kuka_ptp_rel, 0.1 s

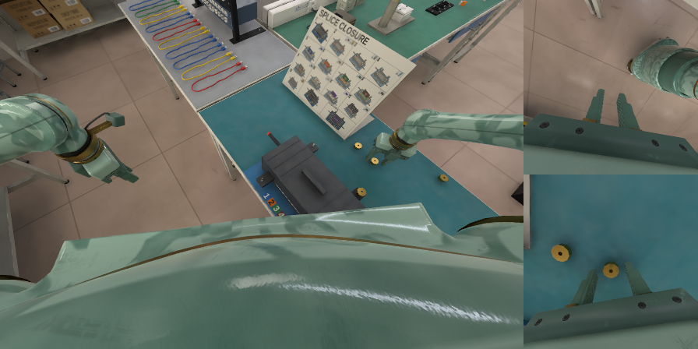R joints 75 70 -113 87 98 -55 63, 378 -477 23, 1 1 -100, -46 -89 -1, 50. L joints 53 76 -64 130 105 -102 33, 331 329 184, 1 -1 -100, -77 -64 0, 24. Torso joints 401. Base. Camera 105 -6 614, 40 -4 -92, -10 -99 0

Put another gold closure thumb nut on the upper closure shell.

R: PTP_REL {A1 -0.30, A2 -0.24, A3 0.00, A4 -0.34, A5 -0.04, A6 0.34, A7 -0.16}
